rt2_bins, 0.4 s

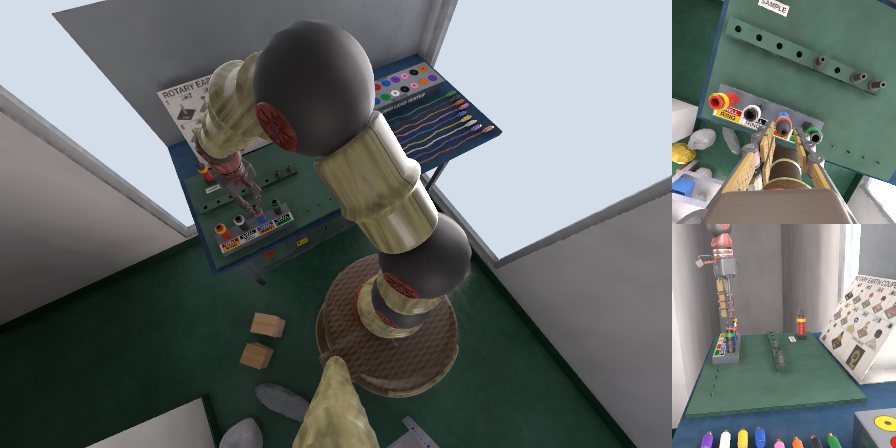R 509 205 1021, 2 0 -100, 40 -92 1, 31. Camera 30 165 1736, 36 -20 -91, -48 -88 0

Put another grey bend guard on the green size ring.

0 162 89 133 128 127 164 195
